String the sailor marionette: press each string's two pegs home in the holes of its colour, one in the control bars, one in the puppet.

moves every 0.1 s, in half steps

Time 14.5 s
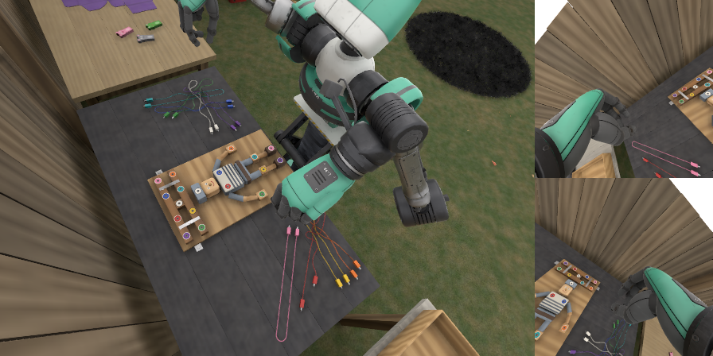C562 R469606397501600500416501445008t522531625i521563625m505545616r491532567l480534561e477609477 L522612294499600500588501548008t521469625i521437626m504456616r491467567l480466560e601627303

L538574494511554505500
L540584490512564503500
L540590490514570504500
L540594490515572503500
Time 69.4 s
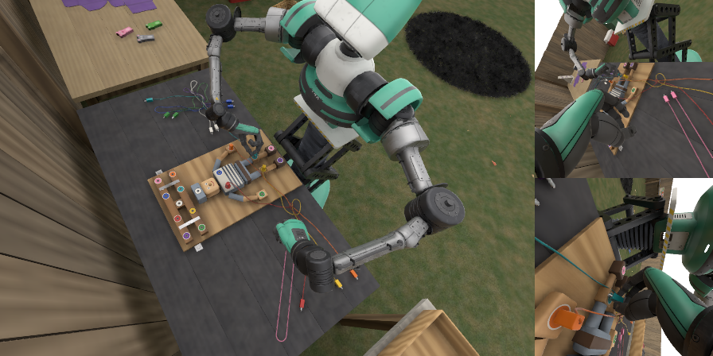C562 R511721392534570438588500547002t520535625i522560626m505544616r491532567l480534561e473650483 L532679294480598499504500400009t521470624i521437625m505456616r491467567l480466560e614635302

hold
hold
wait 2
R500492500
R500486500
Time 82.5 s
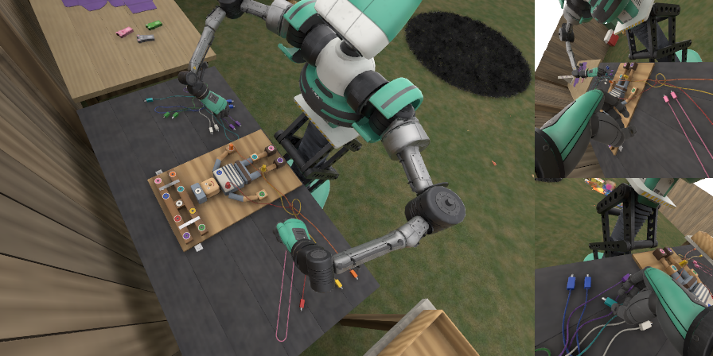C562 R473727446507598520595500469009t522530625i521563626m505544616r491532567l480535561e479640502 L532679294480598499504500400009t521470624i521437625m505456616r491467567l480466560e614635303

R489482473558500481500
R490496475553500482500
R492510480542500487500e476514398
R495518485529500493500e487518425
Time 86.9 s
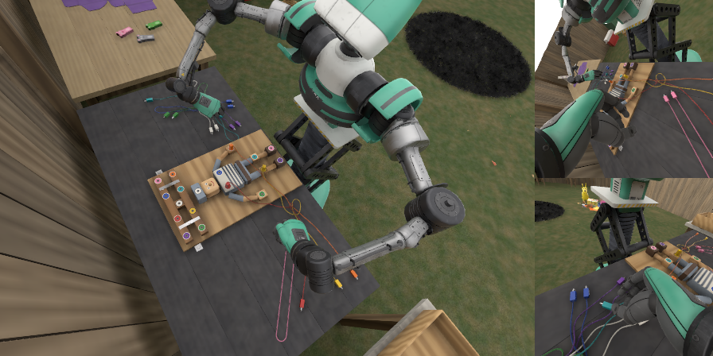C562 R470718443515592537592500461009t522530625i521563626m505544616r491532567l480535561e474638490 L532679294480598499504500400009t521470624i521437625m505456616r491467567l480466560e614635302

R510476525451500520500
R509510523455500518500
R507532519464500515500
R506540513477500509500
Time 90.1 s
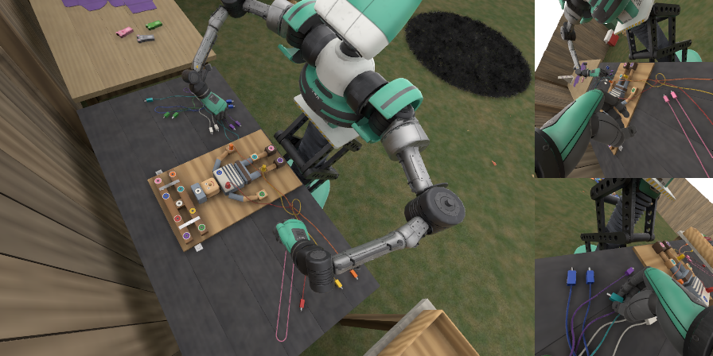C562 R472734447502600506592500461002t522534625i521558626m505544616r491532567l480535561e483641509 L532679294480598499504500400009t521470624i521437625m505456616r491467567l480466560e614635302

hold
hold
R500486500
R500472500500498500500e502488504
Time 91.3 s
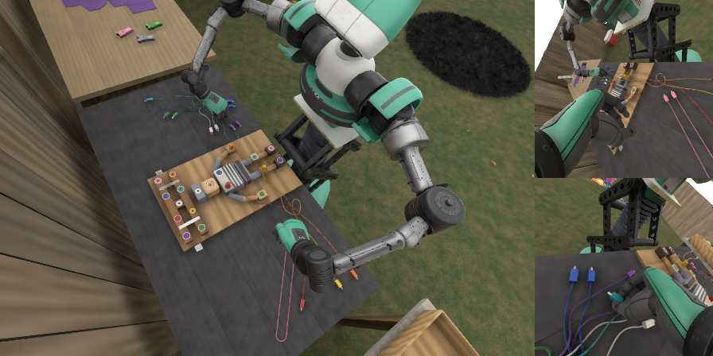C562 R472733447502600506595500469001t523535625i520558626m505544616r491532567l480535561e482640507 L532679294480598499504500400009t521470624i521437625m505456616r491467567l480466560e614635302

R500506500
hold
hold
Rt501495500i500504500
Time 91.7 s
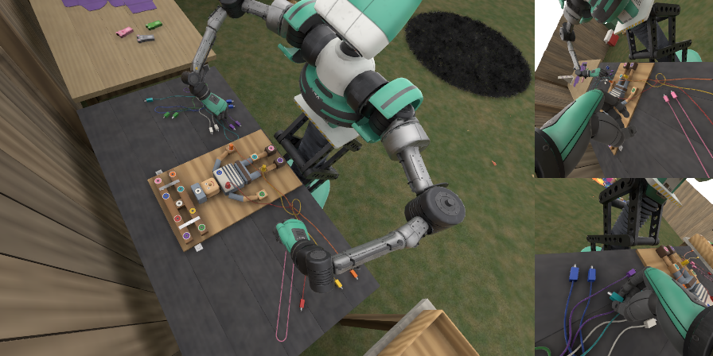C562 R472734447502600506595500469001t523535625i520558626m505544616r491532567l480535561e482641506 L532679294480598499504500400009t521470624i521437625m505456616r491467567l480466560e614635302

Rt502492500
Rt503492499i499504500
Rt501496500i500503500
Rt498501500
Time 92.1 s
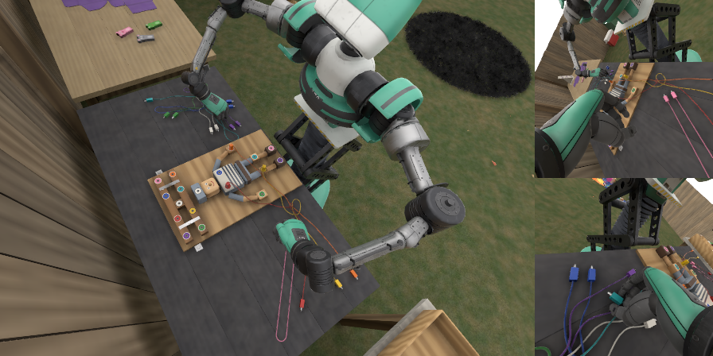C562 R472734447502600506595500469011t525527624i520563626m505544616r491532567l480535561e482641506 L532679294480598499504500400009t521470624i521437625m505456616r491467567l480466560e614635302

Rt497503501i501500500
Rt497503500i501500500
hold
hold
R502482497503500499500
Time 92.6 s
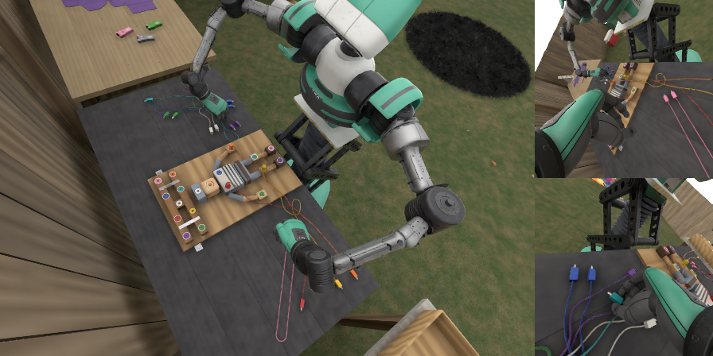C562 R472734447502600506595500469008t522531624i521563626m505544616r491532567l480535561e482641507 L532679294480598499504500400009t521470624i521437625m505456616r491467567l480466560e614635302

R504464493507500497500
R502460489522500493500
R497468486539500488500
R493476478554500483500
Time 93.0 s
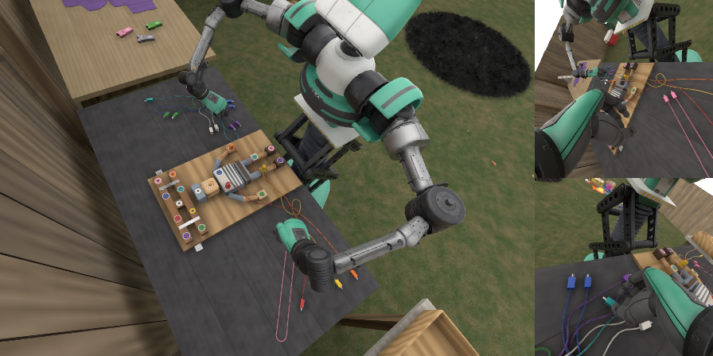C562 R473727446507598520595500469008t522531624i521563626m505544616r491532567l480535561e479639502 L532679294480598499504500400009t521470624i521437625m505456616r491467567l480466560e614635302

R490482475558500481500
R490496475553500482500e465508386
R492510480542500487500
R494518484529500493500
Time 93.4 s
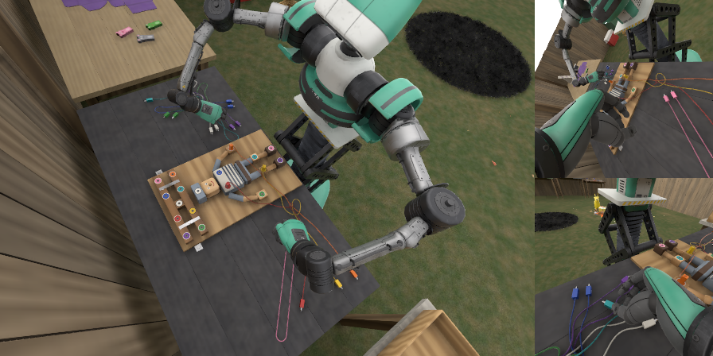C562 R471725442518583552595500469008t522531624i521563626m505544616r491532567l480535561e472641480 L532679293480598499504500400009t521470624i521437625m505456616r491467567l480466560e614635302

R496520488518500495500
R496512492
R497506498
hold
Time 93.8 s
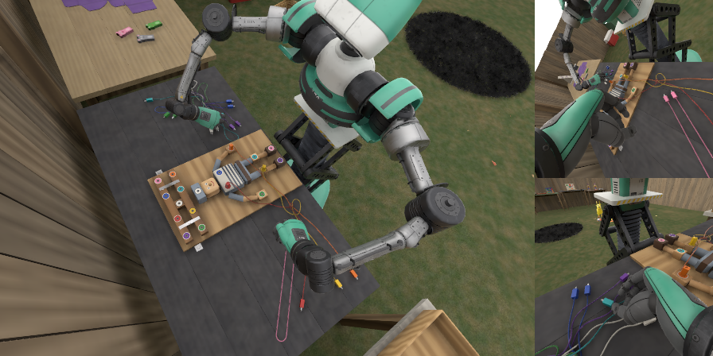C562 R470728441520578559595500469008t522531624i521563626m505544616r491532567l480535561e471644473 L532679294480598499504500400009t521470624i521437625m505456616r491467567l480466560e614635302

hold
hold
R501484506488502504500
R502466511476504508500
R503446517462506514500
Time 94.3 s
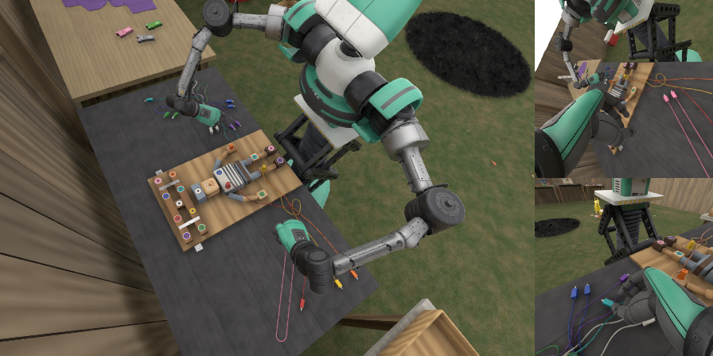C562 R470725441518583552595500468008t522531624i521563626m505544616r491532567l480535561e472641479 L532679293480598499504500400009t521470624i521437625m505456616r491467567l480466560e614635302

R506438520454510515500
R507450526446512520500
R509472530444512523500
R507506529450510522500
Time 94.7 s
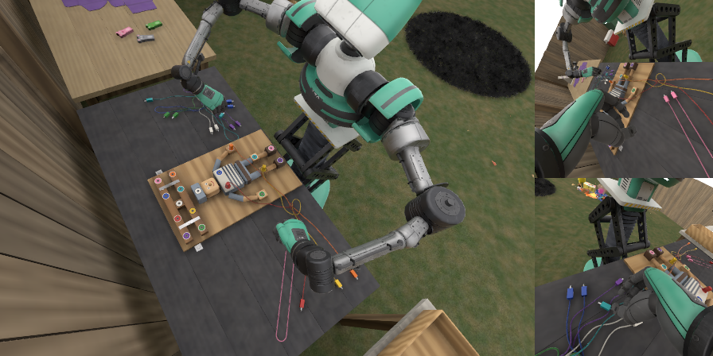C562 R471717444510596524592500462008t522531624i521563626m505544616r491532567l480535561e481636506 L532679294480598499504500400009t521470624i521437625m505456616r491467567l480466560e614635303

R506532523457510517500
R503542517471506512500
R502536511484504506500
R501520506493502503500
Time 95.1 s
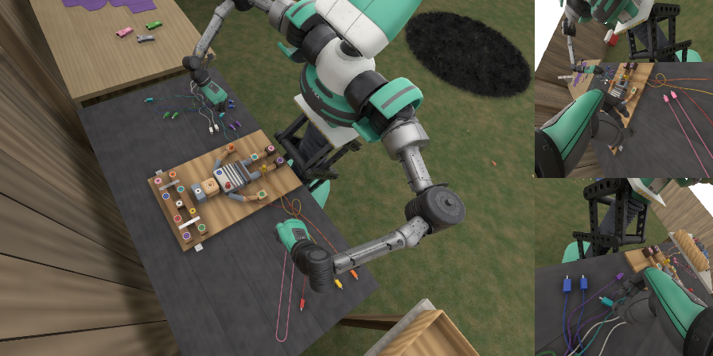C562 R472723447499600497590500457008t522531624i521563626m505544616r491532567l480535561e490639517 L532679294480598499504500400009t521470624i521437625m505456616r491467567l480466560e614635302

hold
hold
hold
R499518494511496495500
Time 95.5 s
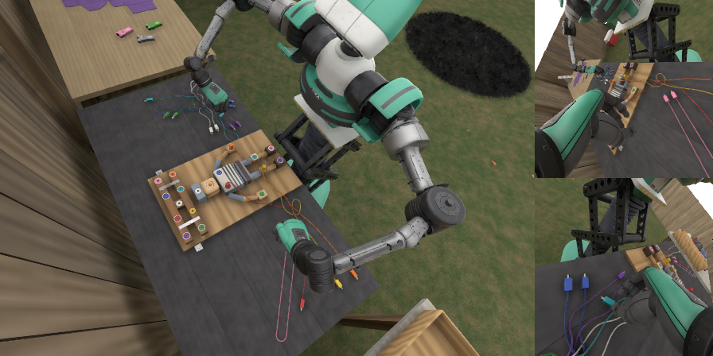C562 R472724448498600496590500456008t522531624i521563626m505544616r491532567l480535561e490639517 L532679294480598499504500400009t521470624i521437625m505456616r491467567l480466560e614635302

R497538491518494490500
R498544492517496492500
R498536496
R502524501
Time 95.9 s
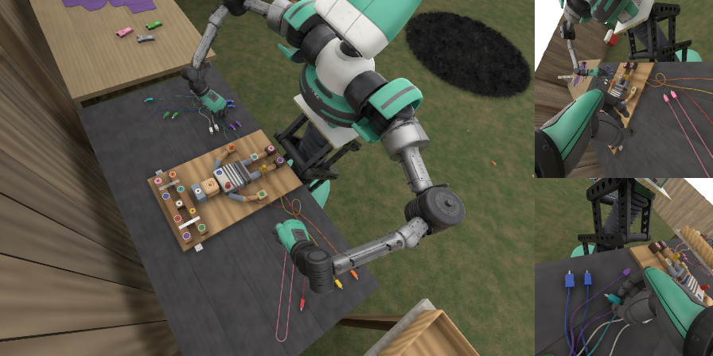C562 R472731447503600506591500458008t522531624i521563626m505544616r491532567l480535561e484640509 L531679293480598499504500400009t521470624i521437625m505456616r491467567l480466560e614635302

R502514501
hold
hold
hold
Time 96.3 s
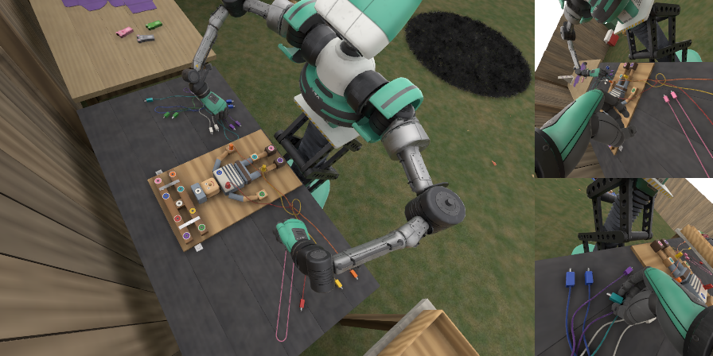C562 R472734447503600506591500458008t522531624i521563626m505544616r491532567l480535561e484641509 L532679294480598499504500400009t521470624i521437625m505456616r491467567l480466560e614635303

hold
Rt500505500i500496500
hold
Ri500496500
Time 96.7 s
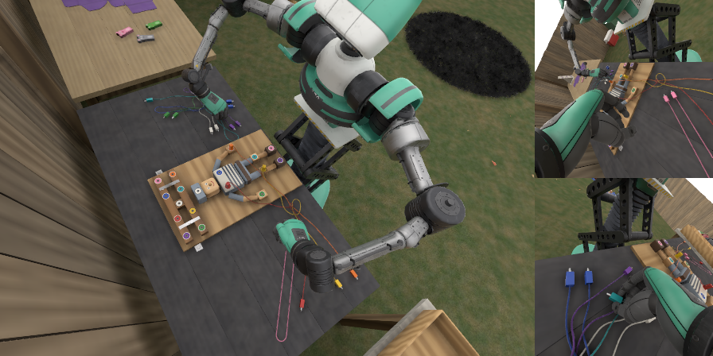C562 R472734447503600506591500458004t522534625i521561626m505544616r491532567l480535561e484641509 L532679294480598499504500400009t521470624i521437625m505456616r491467567l480466560e614635302

Ri500496500
Rt499503500
Rt498505500i500496499
Rt500506500i500493498
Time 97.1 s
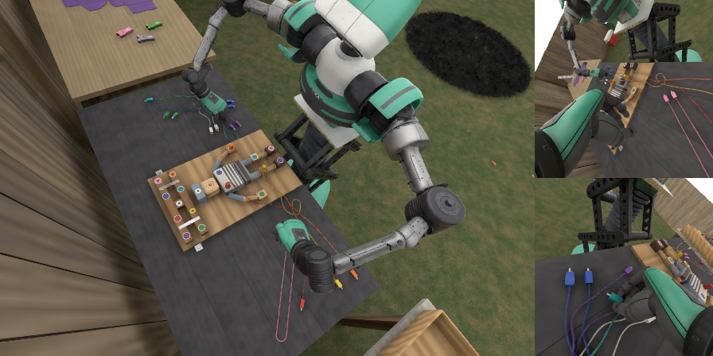C562 R472734447503600506591500458002t521534625i521559626m505544616r491532567l480535561e484641509 L532679294480598499504500400009t521470624i521437625m505456616r491467567l480466560e614635302

Rt501507499i500492498
Rt502508498i500491497
Rt502508497i499492497
hold
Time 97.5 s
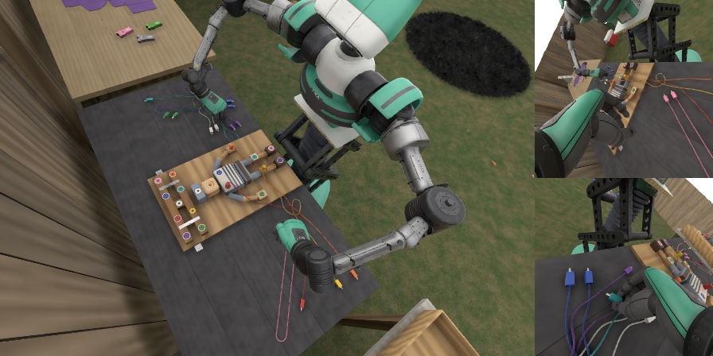C562 R472734447503600506591500458002t522535626i522558626m505544616r491532567l480535561e484641509 L532679294480598499504500400009t521470624i521437625m505456616r491467567l480466560e614635302

hold
hold
R502486501500498500500
R502472501500496500500
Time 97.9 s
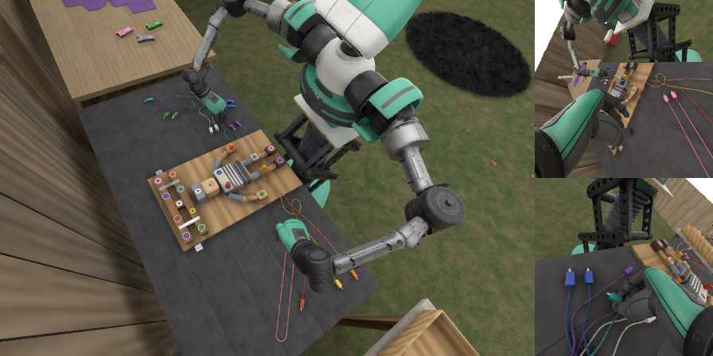C562 R472734447503600506591500458002t522535625i521558626m505544616r491532567l480535561e484641509 L532679294480598499504500400009t521470624i521437625m505456616r491467567l480466560e614635302

R502466501500488500500
R503474499500480500500
R501494498500482500500
R501514498
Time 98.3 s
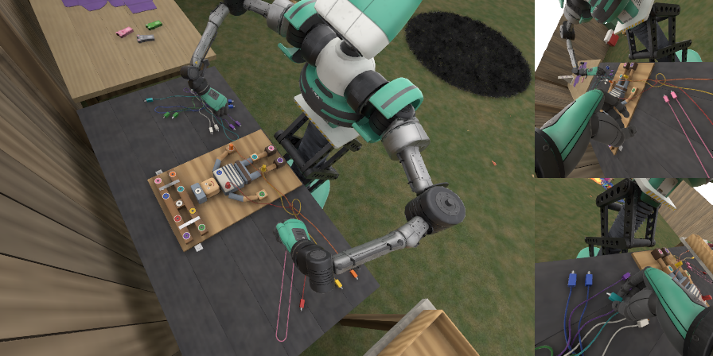C562 R472728447502600506595500468001t522535625i521558626m505544616r491532567l480535561e484640509 L532679294480598499504500400009t521470624i521437625m505456616r491467567l480466560e614635302

R502526501
R502526501
R502520501
R500514500
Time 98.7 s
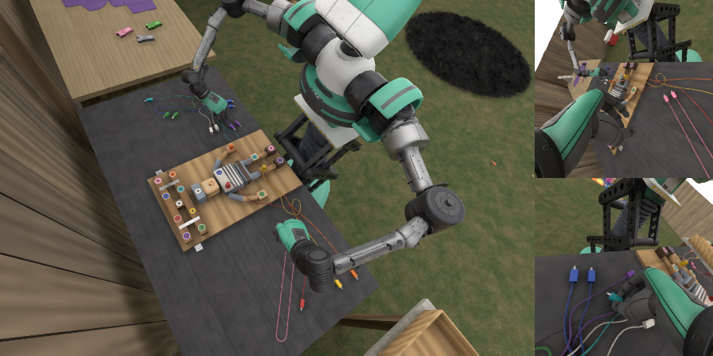C562 R472733447502600506595500469002t522535625i521558626m505544616r491532567l480535561e483641507 L532679294480598499504500400009t521470624i521437625m505456616r491467567l480466560e614635302

hold
R500502500
hold
hold
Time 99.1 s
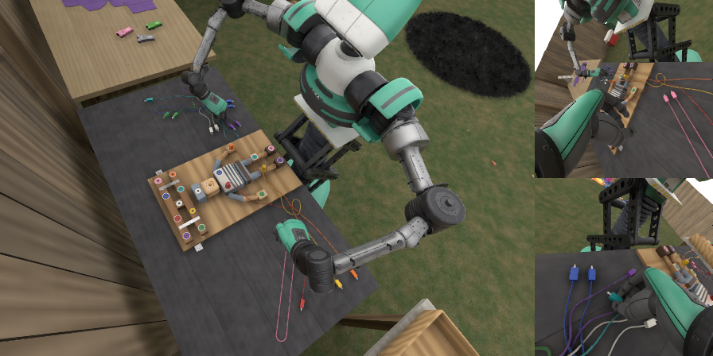C562 R472734447502600506595500469001t522535625i521558626m505544616r491532567l480535561e482641507 L532679294480598499504500400009t521470624i521437625m505456616r491467567l480466560e614635302

R500500500t503493499i500504500
Rt505494499
Rt505494498i499504500
Rt500496500i500503500
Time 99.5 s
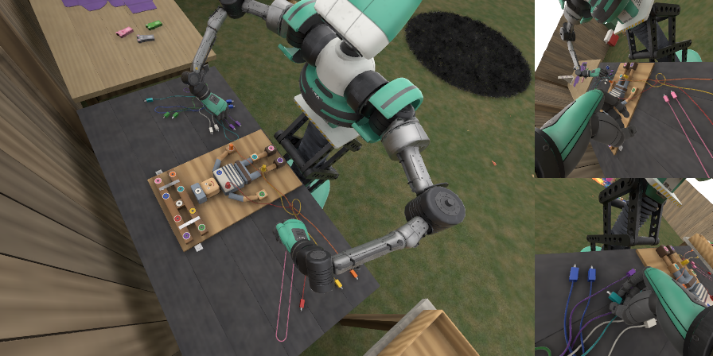C562 R472734447502600506595500469009t527529624i521562626m505544616r491532567l480535561e482641507 L532679294480598499504500400009t521470624i521437625m505456616r491467567l480466560e614635302

Rt496500501
Rt495502501
hold
hold
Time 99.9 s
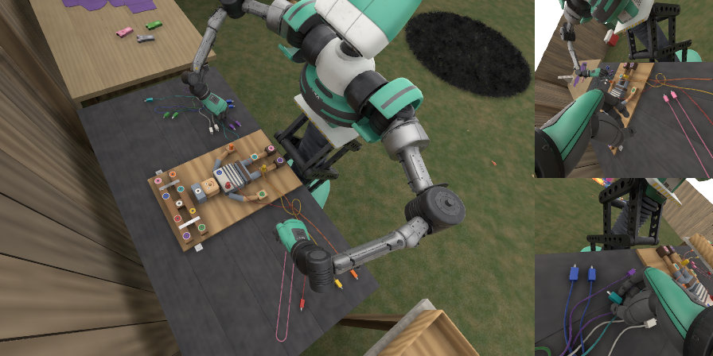C562 R472734447502600506595500469009t522530625i521564626m505544616r491532567l480535561e482641507 L532679294480598499504500400009t521470624i521437625m505456616r491467567l480466560e614635302

Rt499501500
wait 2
R502482497501500498500
R504464493507500497500
R502460489523500494500
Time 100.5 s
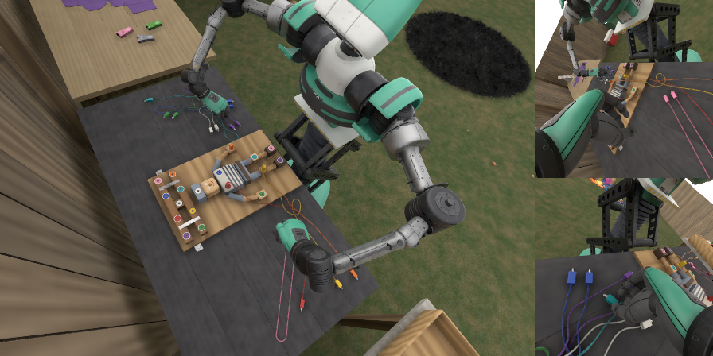C562 R473730446503600509595500469008t522531625i521564626m505544616r491532567l480535561e482640507 L532679294480598499504500400009t521470624i521437625m505456616r491467567l480466560e614635302

R500468486539500488500
R493476478553500482500
R489482473558500481500
R489496476554498483500
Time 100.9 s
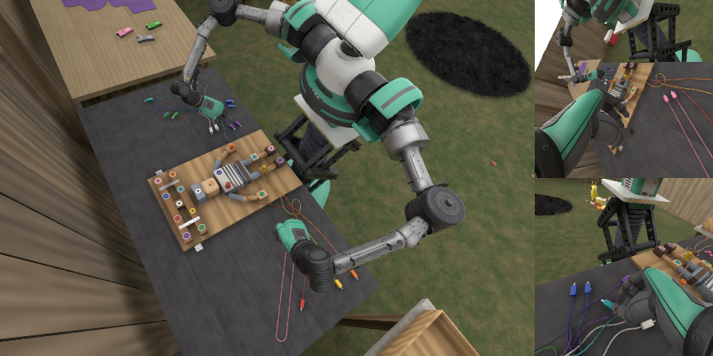C562 R472725443514589543595500469008t522531625i521564626m505544616r491532567l480535561e475640491 L532679294480598499504500400009t521470624i521437625m505456616r491467567l480466560e614635303

R492510480543498485500
R494518484527500492500
R494520487517500497500
hold
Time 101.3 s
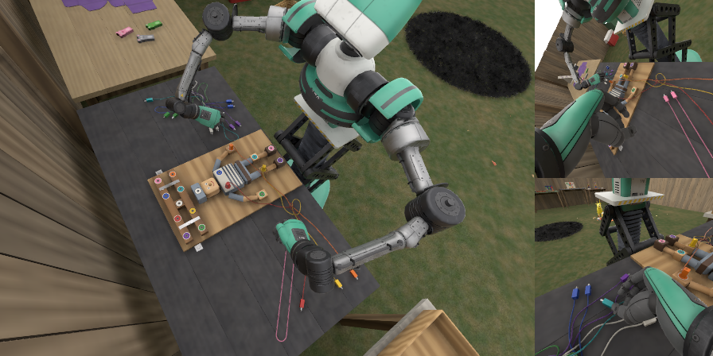C562 R470728441519579559595500469008t522531625i521564626m505544616r491532567l480535561e472644475 L532679294480598499504500400009t521470624i521437625m505456616r491467567l480466560e614635302

R499506497
R500500500
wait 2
R499484504491504503500
R502468508480506506500
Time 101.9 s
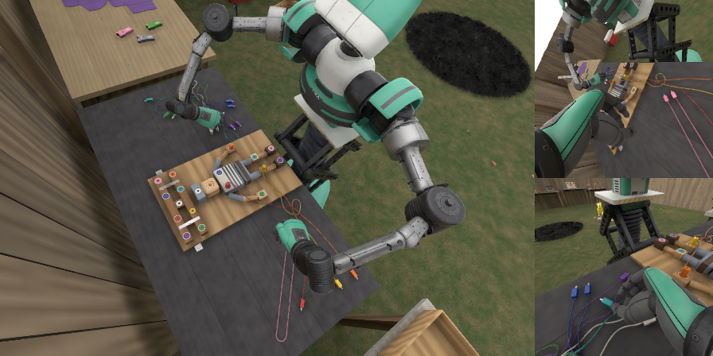C562 R470727441519580557595500469008t522531625i521564626m505544616r491532567l480535561e472644476 L532679294480598499504500400009t521470624i521437625m505456616r491467567l480466560e614635303

R502448516469510511500
R504440519460510514500
R505452525453514517500
R506478528451514520500
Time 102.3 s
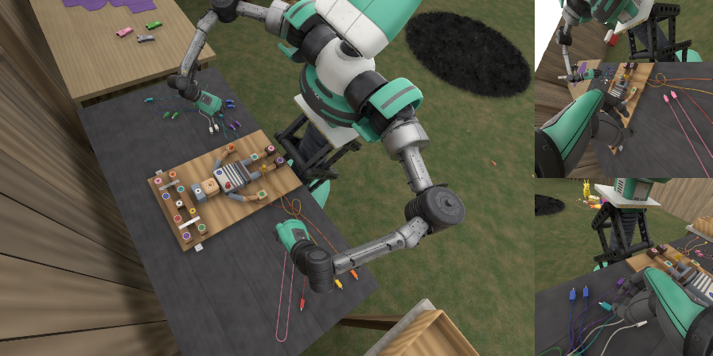C562 R471718443515592537593500463008t522531625i521564626m505544616r491532567l480535561e477638497 L532679294480598499504500400009t521470624i521437625m505456616r491467567l480466560e614635303

R507510526456514519500
R504532519465510517500
R503540514476506511500
R503534509487504506500
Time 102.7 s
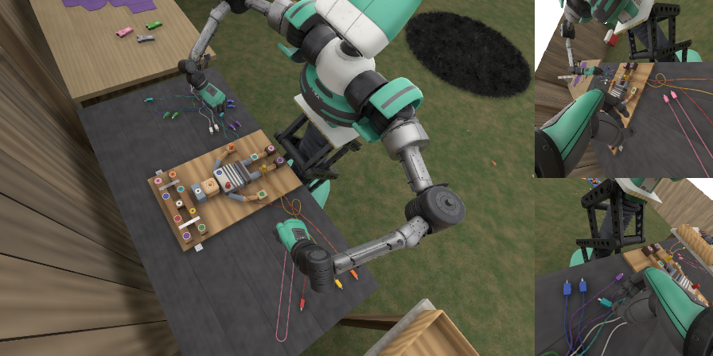C562 R471722446503600508589501455008t522531625i521564626m505544616r491532567l480535561e486639512 L532679294480598499504500400009t521470624i521437625m505456616r491467567l480466560e614635302

R501518506
hold
hold
hold
R500520500
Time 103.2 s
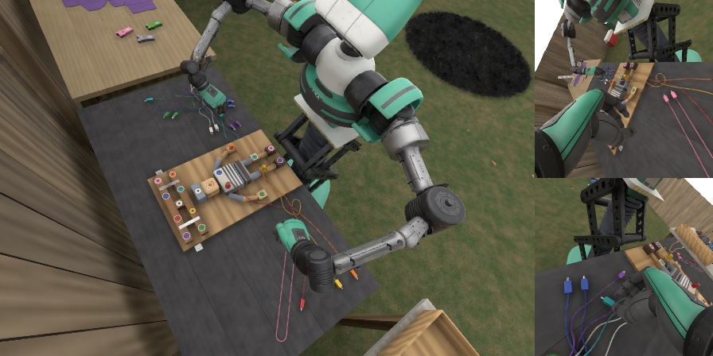C562 R472725447503600506589500454008t522531625i521564626m505544616r491532567l480535561e487640513 L532679294480598499504500400009t521470624i521437625m505456616r491467567l480466560e614635302

R501538503
R502544504
R501534503e490502486
R500524500
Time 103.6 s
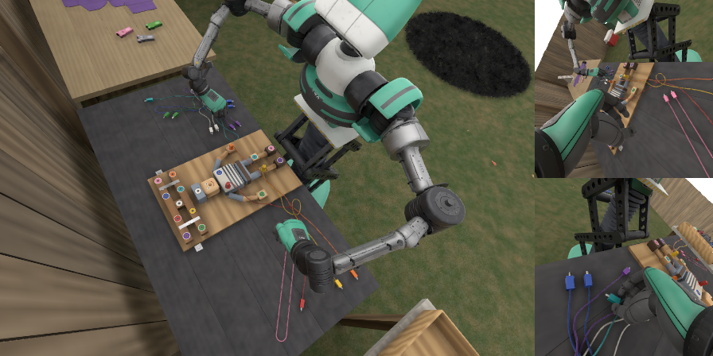C562 R472731447503600506589500454008t522531625i521564626m505544616r491532567l480535561e485641511 L532679294480598499504500400009t521470624i521437625m505456616r491467567l480466560e614635302

R500514500
hold
hold
hold
Rt500505500i500496500
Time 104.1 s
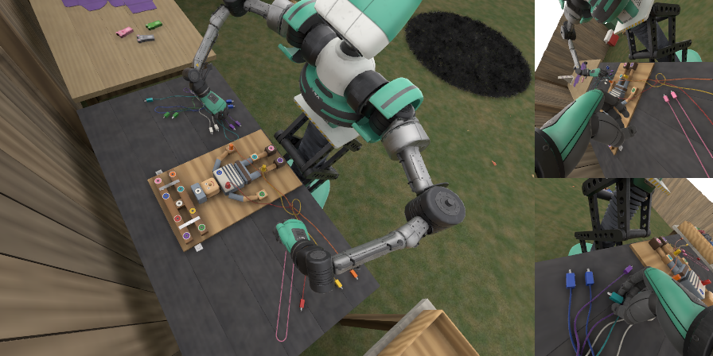C562 R472734448503600506589500454008t522531625i521564626m505544616r491532567l480535561e484641510 L532679294480598499504500400009t521470624i521437625m505456616r491467567l480466560e614635303

hold
Ri500496500
Ri500496499
Rt499503500i500495499
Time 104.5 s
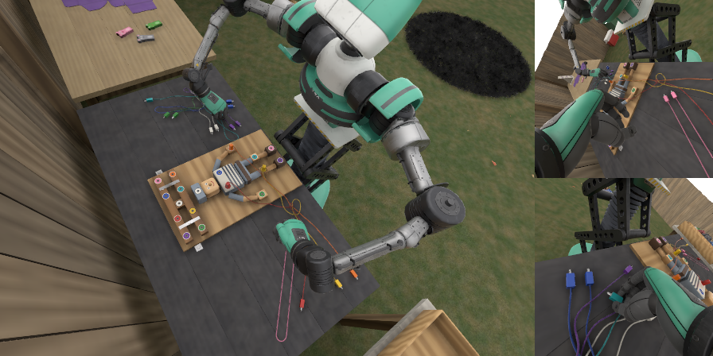C562 R472734448503600506589500454003t522534625i521560626m505544616r491532567l480535561e484641510 L532679294480598499504500400009t521470624i521437625m505456616r491467567l480466560e614635303

Rt499504500
Rt499506499i500496500
Rt501507498
Rt502507498i499494499
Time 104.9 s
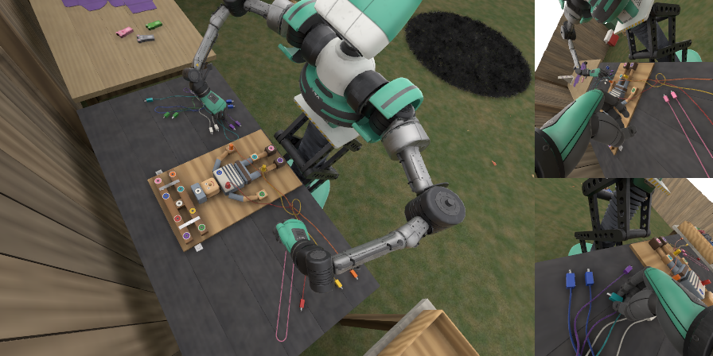C562 R472734448503600506589500454002t521535625i522560627m505544616r491532567l480535561e484641510 L532679294480598499504500400009t521470624i521437625m505456616r491467567l480466560e614635303

Rt502507497i499493498
hold
hold
hold
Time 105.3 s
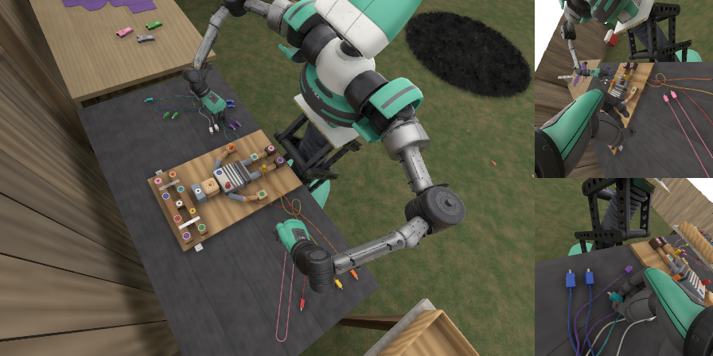C562 R472734448503600506589500454001t522536624i521559627m505544616r491532567l480535561e484641510 L532679294480598499504500400009t521470624i521437625m505456616r491467567l480466560e614635303

R502486501500498500500
R502470501500494500500
R501462498500482500500
R502470497500474500500
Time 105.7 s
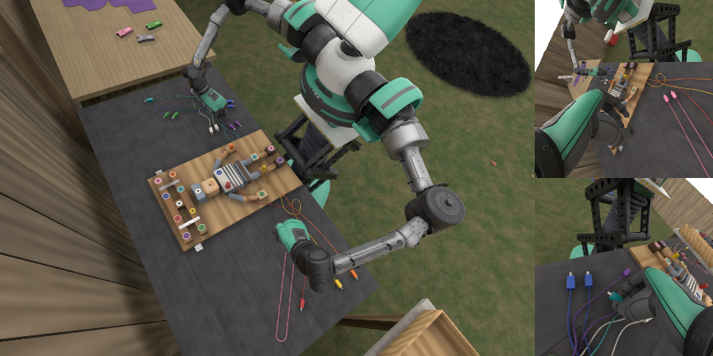C562 R472729448502600506591500459001t523536624i521559627m505544616r491532567l480535561e485640511 L532679294480598499504500400009t521470624i521437625m505456616r491467567l480466560e614635303

R503492495500478500500
R502514497500488500500
R501526498
R500526500
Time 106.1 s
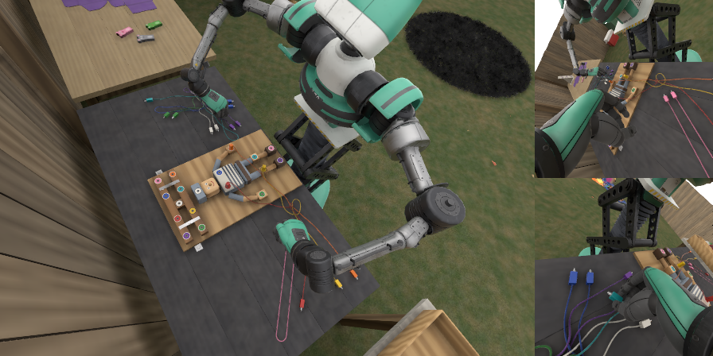C562 R472731447502600506595500469001t523536624i521559627m505544616r491532567l480535561e483640508 L532679294480598499504500400009t521470624i521437625m505456616r491467567l480466560e614635302

R500520500
R500514500
R500508500
hold
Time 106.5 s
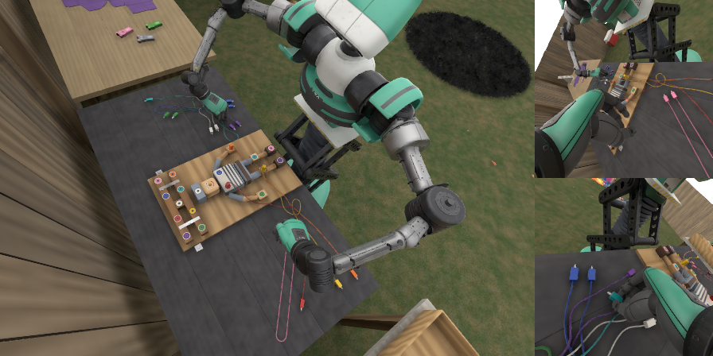C562 R472734447502600506595500469001t523536624i521559627m505544616r491532567l480535561e482641507 L532679294480598499504500400009t521470624i521437625m505456616r491467567l480466560e614635303

hold
hold
Rt502493500i500502500
Rt504492499i500504500
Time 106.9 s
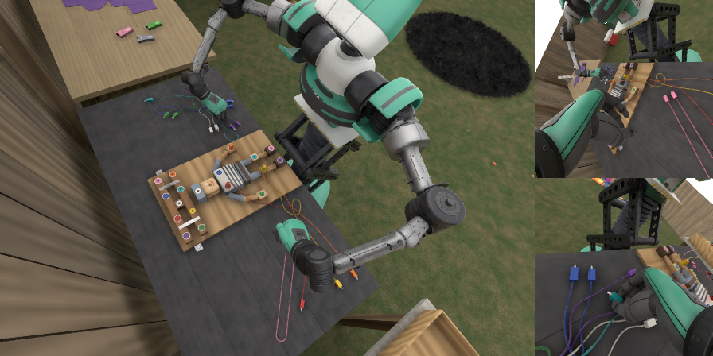C562 R472734447502600506595500469005t524533624i521560627m505544616r491532567l480535561e482641507 L532679294480598499504500400009t521470624i521437625m505456616r491467567l480466560e614635303

Rt504492499
Rt500497500
Rt497501501
Rt496503501i500501500
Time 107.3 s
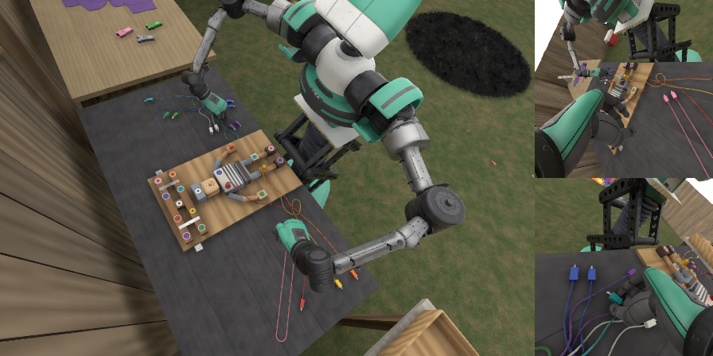C562 R472734447502600506595500469010t524528624i521563627m505544616r491532567l480535561e482641507 L532679294480598499504500400009t521470624i521437625m505456616r491467567l480466560e614635303

Ri500502500
Rt498502500
hold
Rt499500500i500500499
hold
Ri500499499
hold
R501490498
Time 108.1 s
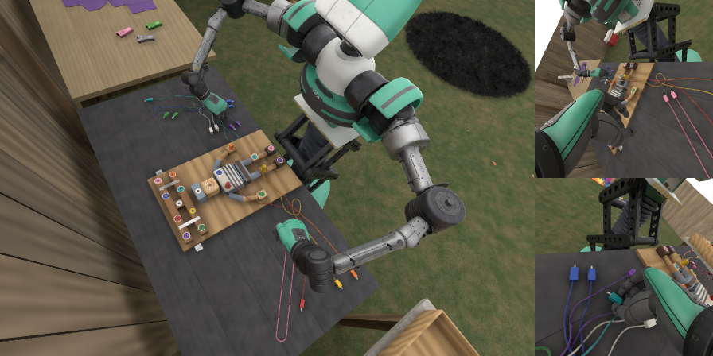C562 R472734447502600506595500469009t521530625i521564626m505544616r491532567l480535561e482641507 L532679294480598499504500400009t521470624i521437625m505456616r491467567l480466560e614635303

R505472496503498499500
R503462492515500495500
R500464488533500490500
R496472481547500483500e455490415
